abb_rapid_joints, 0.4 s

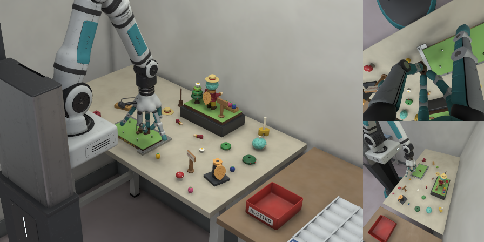R joints -1 15 139 -2 26 -7, 405 4 108, 0 -1 -100, 98 17 0, 14, tips 0 -14 145, 98 -32 141, 9 12 145, -9 12 146, -98 -32 141. Torso joints 710. Base. Camera -803 -1253 1176, 64 57 -51, 67 -74 2
MoveAbsJ [-1.0,15.5,138.6,-1.7,25.7,-7.4], vmax, fine, tool0;
g_MoveTo 13.5;
Set_thumb [0.0,-14.5,145.2];
Set_index [98.1,-31.8,141.3];
Set_middle [8.8,11.9,145.5];
Set_ring [-8.8,12.1,145.5];
Set_little [-98.1,-31.8,141.3];
Set_torso [709.6];
Set_base [0.0,0.0,0.0];

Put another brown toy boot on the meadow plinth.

MoveAbsJ [-14.0,21.3,129.2,0.0,29.6,8.2], vmax, fine, tool0;
g_MoveTo 0.3;
Set_thumb [0.0,-7.9,141.0];
Set_index [99.4,-32.3,140.7];
Set_middle [5.3,6.4,142.2];
Set_ring [-5.3,7.6,142.1];
Set_little [-99.4,-32.3,140.7];
Set_base [-0.1,0.1,0.0];
